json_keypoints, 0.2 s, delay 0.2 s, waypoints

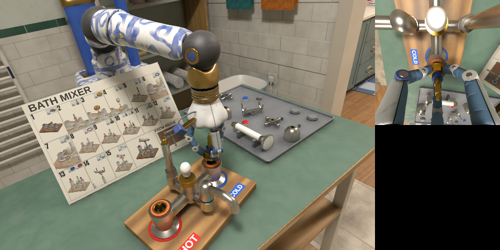R 680 15 123, -3 1 -100, -95 30 3, 25, tips 0 -20 146, 18 10 147, -18 10 148. Base. Camera 1071 -266 498, -74 43 -52, 56 81 -13
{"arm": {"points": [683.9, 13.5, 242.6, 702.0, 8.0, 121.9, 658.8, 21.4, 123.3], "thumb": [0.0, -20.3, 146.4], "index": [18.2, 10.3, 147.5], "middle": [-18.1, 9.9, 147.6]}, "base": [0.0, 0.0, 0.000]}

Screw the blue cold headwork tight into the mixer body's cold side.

{"arm": {"points": [682.9, 14.1, 235.0, 695.0, 10.1, 114.6, 665.5, 19.1, 115.3], "thumb": [0.0, -7.2, 140.7], "index": [-0.6, -0.7, 136.6], "middle": [0.1, -0.8, 137.6]}, "base": [0.0, 0.2, 0.000]}
